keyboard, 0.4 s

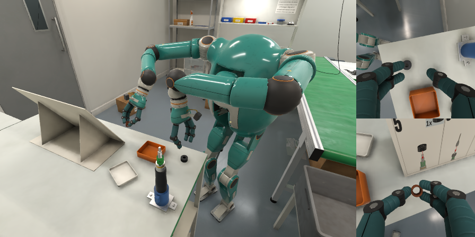R -229 462 695, -42 84 -36, -74 -9 66, 12, tips 0 -15 145, 12 14 147, -12 14 146. L 32 424 512, 14 98 -15, -63 -3 -78, 38, tips 0 28 146, 12 -27 147, -12 -27 147. Base. Camera 551, 1 53 85, 100 -2 0

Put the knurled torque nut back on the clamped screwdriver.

R> x12 L> d6 f54 w21 i4 q29 j8 x1
